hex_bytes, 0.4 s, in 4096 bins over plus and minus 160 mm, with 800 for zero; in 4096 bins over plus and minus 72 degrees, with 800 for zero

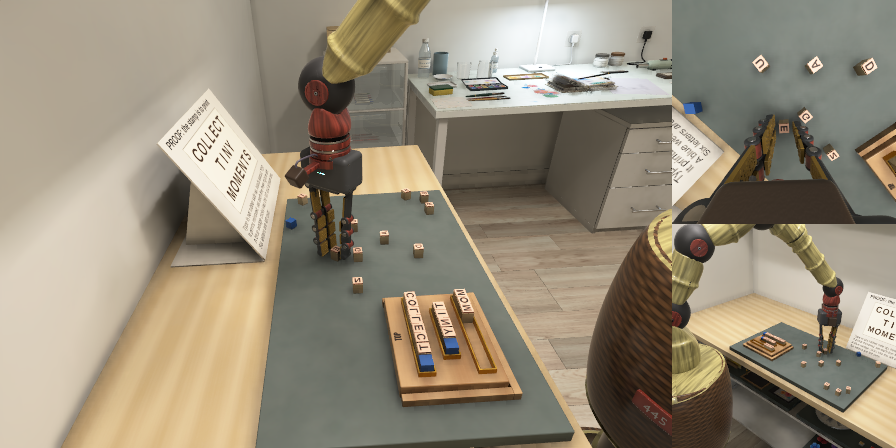R -20 420 611, 0 100 0, 81 0 -59, 28. Camera 472, -2 53 85, 100 5 0

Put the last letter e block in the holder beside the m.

80480881C800800800FFF
